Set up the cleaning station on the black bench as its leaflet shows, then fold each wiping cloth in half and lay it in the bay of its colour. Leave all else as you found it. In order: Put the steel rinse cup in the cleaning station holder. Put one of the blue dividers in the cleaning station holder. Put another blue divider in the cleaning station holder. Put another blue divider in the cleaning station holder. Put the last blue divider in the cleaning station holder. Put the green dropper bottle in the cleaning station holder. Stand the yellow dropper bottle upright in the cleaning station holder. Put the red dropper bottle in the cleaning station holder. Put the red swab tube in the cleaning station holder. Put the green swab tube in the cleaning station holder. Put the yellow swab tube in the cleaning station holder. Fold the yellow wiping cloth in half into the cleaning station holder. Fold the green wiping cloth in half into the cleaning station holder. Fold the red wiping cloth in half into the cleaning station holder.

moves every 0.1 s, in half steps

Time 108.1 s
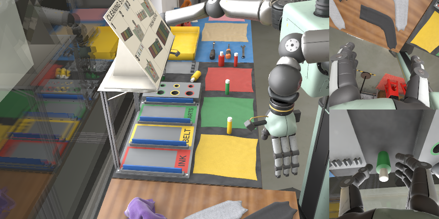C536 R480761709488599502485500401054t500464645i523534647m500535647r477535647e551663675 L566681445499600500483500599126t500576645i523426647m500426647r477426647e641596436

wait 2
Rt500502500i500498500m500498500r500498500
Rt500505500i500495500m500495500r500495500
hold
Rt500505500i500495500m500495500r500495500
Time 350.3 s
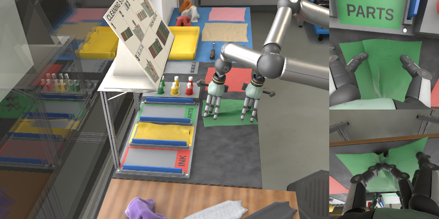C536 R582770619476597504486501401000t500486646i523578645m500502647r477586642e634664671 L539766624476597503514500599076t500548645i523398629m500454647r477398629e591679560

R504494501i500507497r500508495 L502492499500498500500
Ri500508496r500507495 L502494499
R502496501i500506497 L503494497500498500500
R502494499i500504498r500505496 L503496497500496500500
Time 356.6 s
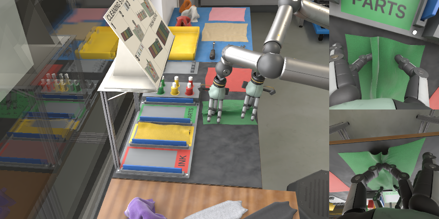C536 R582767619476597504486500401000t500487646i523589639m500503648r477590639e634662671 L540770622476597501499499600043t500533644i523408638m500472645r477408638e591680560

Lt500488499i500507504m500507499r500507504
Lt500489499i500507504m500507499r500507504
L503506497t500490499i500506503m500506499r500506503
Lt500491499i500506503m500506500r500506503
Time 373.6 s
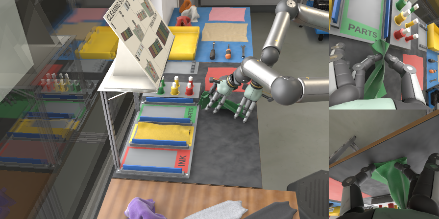C536 R582772620478597511451499413044t500470644i523599632m500532646r477600632e631669668 L540747622446569548513451586002t500509644i523411639m500489645r477411639e593679516

hold
Rm500506501
R501504498498500501500
hold
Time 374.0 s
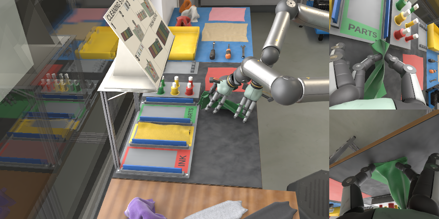C536 R582772620478597511451498413047t500470644i523599632m500535647r477600632e631669669 L540747622446569548513451586002t500509644i523411639m500489645r477411639e593679516

Rm500506500
R502504499498500501500
Rm500506500
R502502499496498501500m500506500
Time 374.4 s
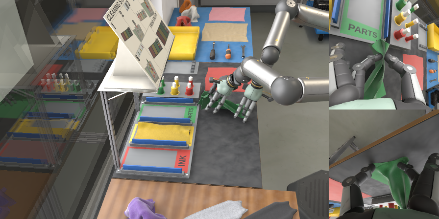C536 R582772620477597510451498413053t500470644i523599632m500540647r477600632e631669670 L540747622446569548513451586002t500509644i523411639m500489645r477411639e593679516

Rm500506500
R501504498498500501500m500506500
Rm500506500
Rm500506500
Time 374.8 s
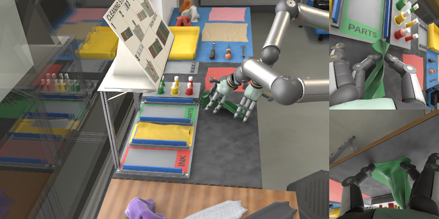C536 R582772620477597510451497413059t500470644i523599632m500547647r477600632e631669670 L540747622446569548513451586002t500509644i523411639m500489645r477411639e593679516

Rm500506500
Rm500506500
Rm500506499
Rm500505499
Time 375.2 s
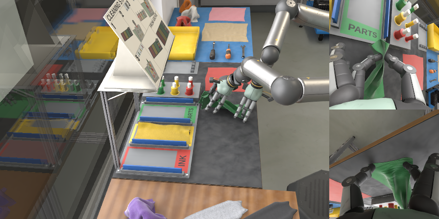C536 R582772620477597510451497413066t500470644i523599632m500553647r477600632e631669670 L540747622446569548513451586002t500509644i523411639m500489645r477411639e593679516

Rm500504500
hold
Rm500502500
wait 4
R502504499500500500500
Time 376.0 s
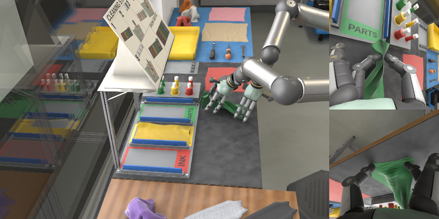C536 R582772620477597510451497413069t500470644i523599632m500556647r477600632e631669670 L540747622446569548513451586002t500509644i523411639m500489645r477411639e593679516

Rm500501500
hold
hold
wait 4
R501504498500500500500
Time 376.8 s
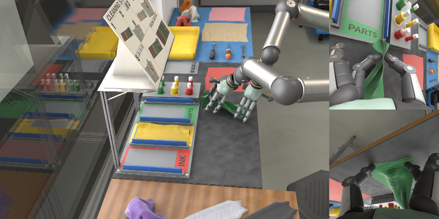C536 R582772620478597511451498413069t500470644i523599632m500556647r477600632e631669669 L540747622446569548513451586002t500509644i523411639m500489645r477411639e593679516

R501504498501500498500
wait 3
Rm500499501
hold
Rm500500501
hold
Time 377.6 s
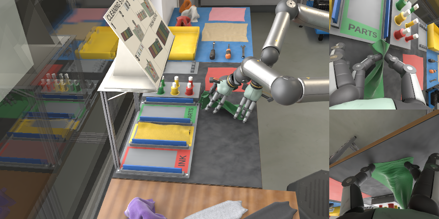C536 R582772620479597511451499413069t500470644i523599632m500556647r477600632e631669668 L540747622446569548513451586002t500509644i523411639m500489646r477411639e593679516

Rm500501500
Rm500502500
R502504499
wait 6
R502504499498500501500
hold
hold
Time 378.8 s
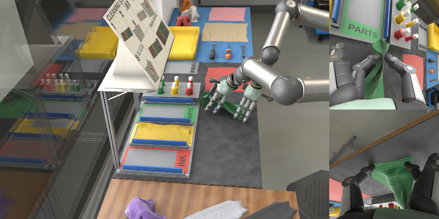C536 R582772620478597511451498413069t500470644i523599632m500557648r477600632e631669669 L540747622446569548513451586002t500509644i523411639m500489646r477411639e593679516

Rm500502500
hold
R502502499
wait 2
R502504499498500501500
Rm500502500
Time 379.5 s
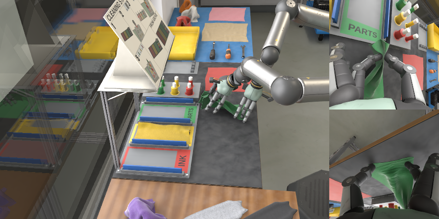C536 R582772620478597511450498413070t500470644i523599632m500557648r477600632e631669669 L540747622446569548513451586002t500509644i523411639m500489646r477411639e593679516

R502504499498498501500
hold
R502504499498500501500m500502500
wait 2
Rm500502500
hold
Rm500502500
Rm500502500
hold
Rm500502500
hold
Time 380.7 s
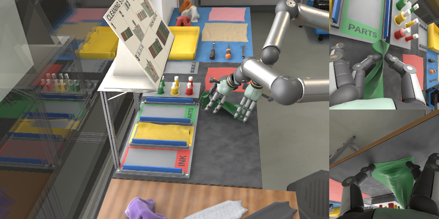C536 R583772620477597510451498413072t500470644i523599632m500560648r477600632e631669670 L540747622446569548513451586002t500509644i523411639m500489646r477411639e593679516

R501502498496500501500m500503500
hold
Rm500503500
R502504499497500503500m500503500
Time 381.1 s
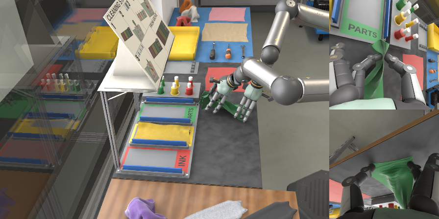C536 R582772620477597509451497413076t500470644i523599632m500564648r477600632e631670670 L540747622446569548513451586002t500509644i523411639m500489646r477411639e593679516

hold
Rm500503499
Rm500503499
R501502498
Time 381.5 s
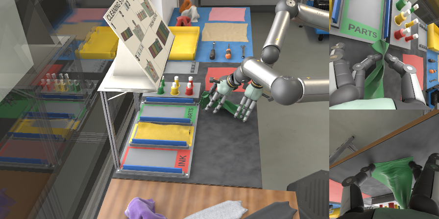C536 R583772621476597509451496413079t500470644i523599632m500567647r477600632e632670671 L540747622446569548513451586002t500509644i523411639m500489646r477411639e593679516

R501502498496500501500
hold
hold
Rm500501500
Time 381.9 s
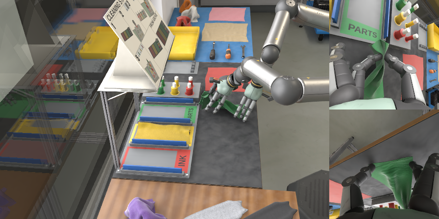C536 R582772620476597508451495413081t500470644i523599632m500569647r477600632e632670672 L540747622446569548513451586002t500509644i523411639m500489646r477411639e593679516

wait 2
Rm500501500
Rm500497501
Rm500494502
hold
Rm500494501
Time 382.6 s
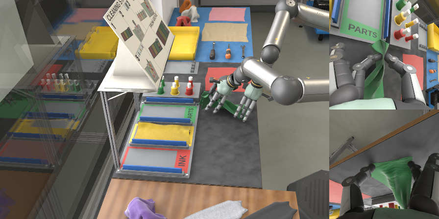C536 R582772620476597508451495413077t500470644i523599632m500564649r477600632e632670672 L540747622446569548513451586002t500509644i523411639m500489646r477411639e593679516

Rm500494501
Rm500494501
Rm500494501
Rm500494501
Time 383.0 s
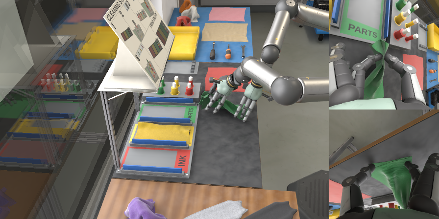C536 R582772620476597508451495413070t500469644i523599632m500557650r477600632e632670672 L540747622446569548513451586002t500509644i523411639m500489646r477411639e593679516

Rm500494501
Rm500494501
Rm500494501
Rm500494500
Rm500494500
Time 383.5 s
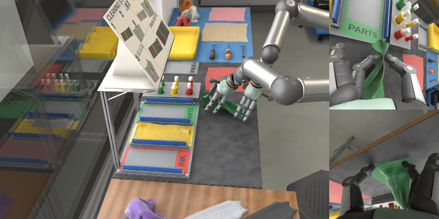C536 R582772620476597508451495413063t500469644i523599632m500550651r477600632e632670672 L540747622446569548513451586002t500509644i523411639m500489646r477411639e593679516

R502504499500498500500m500494500
R502504499502498499500m500494500
R502506499505500497500
R502506499505500497500m500494500
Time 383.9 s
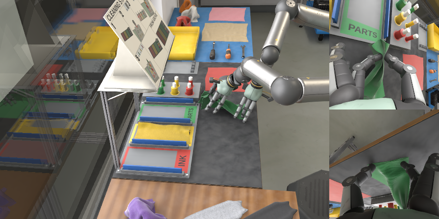C536 R582772620477597510451497413059t500470644i523599632m500547650r477600632e631670670 L540747622446569548513451586002t500509644i523411639m500489646r477411639e593679516

Rm500494500
R505506504503500497500m500494500
R505506504
Rm500494500
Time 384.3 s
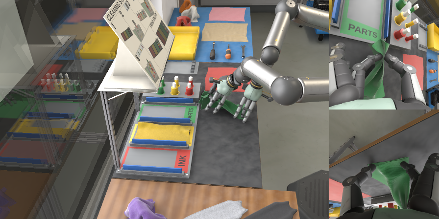C536 R582772620478597510451498413059t500471644i523599632m500547650r477600632e631670669 L540747622446569548513451586002t500509644i523411639m500489646r477411639e593679516

hold
hold
R502498501500500500500
hold
Rm500494500
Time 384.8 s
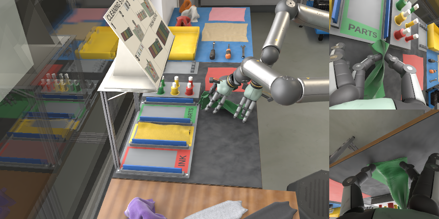C536 R582771620477597510450497413056t500471644i523599632m500545650r477600632e631670670 L540747622446569548513451586002t500509644i523411639m500489646r477411639e593679517

Rm500494500
hold
Rm500494500
R503500503m500494500
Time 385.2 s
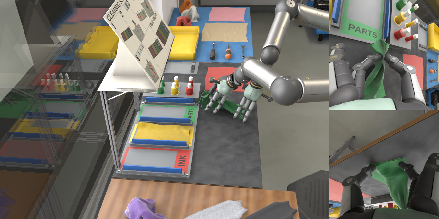C536 R582771620477597510451498413054t500471644i523599632m500543649r477600632e631670669 L540747622446569548513451586002t500509644i523411639m500489646r477411639e593679516

hold
Rm500494500
hold
hold
Rm500494500
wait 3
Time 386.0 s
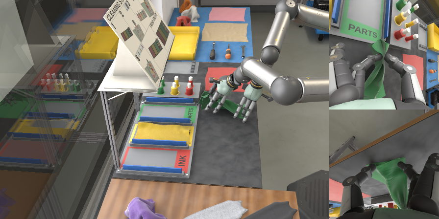C536 R582771620477597510451497413052t500471644i523599632m500541650r477600632e631670669 L540747622446569548513451586002t500509644i523411639m500489646r477411639e593679516

hold
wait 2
R503500503497500503500
R503498505493500504500m500494500
R503496505490500505500m500494500
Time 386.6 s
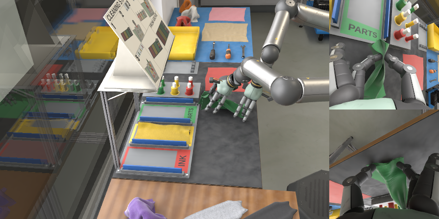C536 R582771620475597506451493413048t500471644i523599632m500537650r477600632e632670672 L540747622446569548513451586002t500509644i523411639m500489646r477411639e593679517

R503496503490500505500m500494499
R503496503492500506500m500495499
R501498502492500506500m500496499
R501498502m500496499
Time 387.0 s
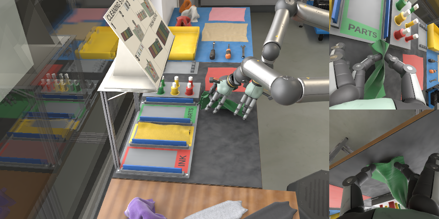C536 R582771621472596501451486414042t500471644i523599632m500531649r477600632e633670678 L540747622446569548513451586002t500509644i523411639m500489646r477411639e593679516

hold
R502500501498500499500m500497499
hold
Rm500498499
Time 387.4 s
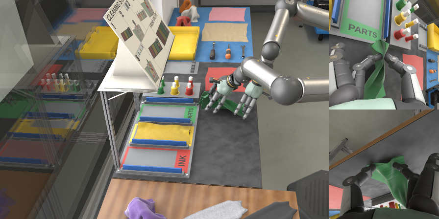C536 R582771621472596500451486414038t500471644i523599632m500527647r477600632e633671679 L540747622446569548513451586002t500509644i523411639m500489646r477411639e593679516

Rm500498499
Rm500496500
hold
Rm500496500
Rm500496500
Rm500496499
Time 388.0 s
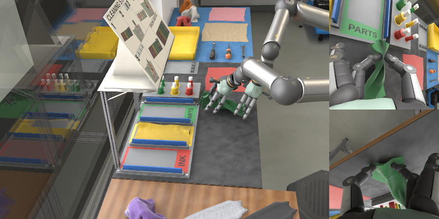C536 R582771621472596500451486414034t500471644i523599632m500523647r477600632e633671679 L540747622446569548513451586002t500509644i523411639m500489646r477411639e593679516

hold
hold
Rm500499500
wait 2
R500502500505500497500
R500502500510500495500
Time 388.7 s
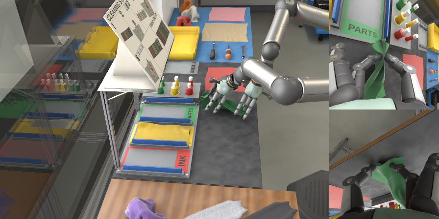C536 R582771621473596501451487414031t500472644i523599632m500520647r477600632e633670678 L540747623446569547513451586002t500509644i523411639m500489646r477411639e593679516

R501504498512500495500
R501504498512500495500
R502504501511500493500
R502504501511500493500
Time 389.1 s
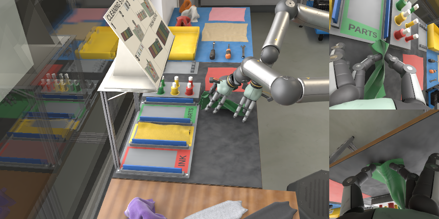C536 R582772620478597510451497413031t500472644i523599632m500520646r477600632e631670670 L540747622446569548513451586002t500509644i523411639m500489646r477411639e593679516

hold
hold
hold
hold
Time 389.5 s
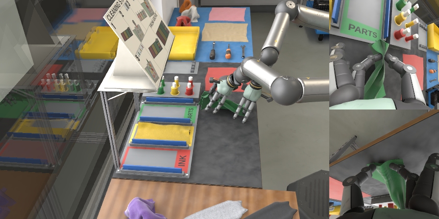C536 R582772620479597512451500413031t500471644i523599632m500520646r477600632e631670668 L540747622446569548513451586002t500509644i523411639m500489646r477411639e593679517

Rm500504500
Rm500505501
Rm500505501
Rm500505501
Rm500505501
Rm500505501
Rm500505501
hold
Rm500505501
Rm500505501
hold
Rm500505501
Rm500505501
Rm500505501
Rm500505501
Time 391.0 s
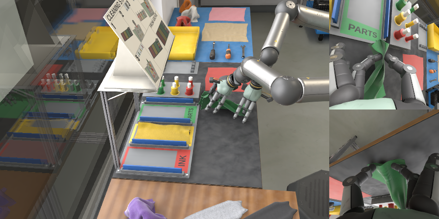C536 R582772621479597513450501413035t500472644i523599632m500524645r477600632e631670668 L540747622446569548513451586002t500509644i523411639m500489646r477411639e593679516

Rm500505501
R502500501499500502500m500505501
Rm500505501
Rm500505501
R502500501498500499500m500505501
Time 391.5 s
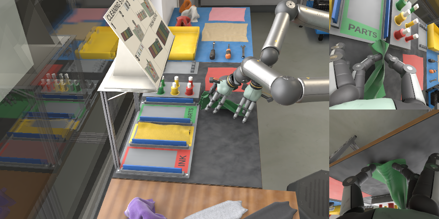C536 R582772621478597513450500413037t500471644i523599632m500526646r477600632e631670668 L540747622446569548513451586002t500509644i523411639m500489646r477411639e593679516

Rm500505501
R502500501498500501500m500505501
Rm500505501
Rm500506501
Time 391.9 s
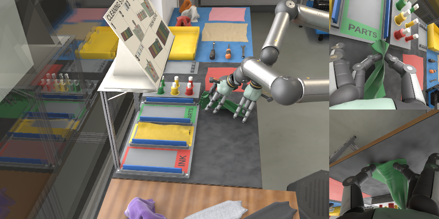C536 R582772621478597511450499413040t500472644i523599632m500529646r477600632e631670669 L540747622446569548513451586002t500509644i523411639m500489646r477411639e593679516

hold
R502500499498500501500m500506501
hold
Rm500506501
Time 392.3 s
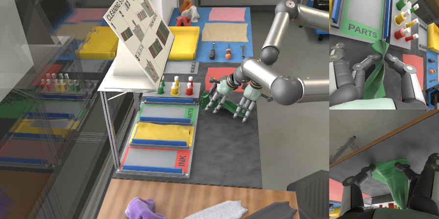C536 R582772621478597511450498413044t500471644i523599632m500533647r477600632e631670670 L540747622446569548513451586002t500509644i523411639m500489646r477411639e593679516

Rm500506501
hold
R502500501498500501500m500506500
hold
Rm500506500
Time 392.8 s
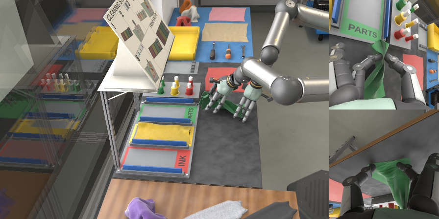C536 R582772621477597510450497413049t500471644i523599632m500538647r477600632e631670670 L540747622446569548513451586002t500509644i523411639m500489646r477411639e593679516

Rm500506500
Rm500506500
Rm500506500
Rm500506500
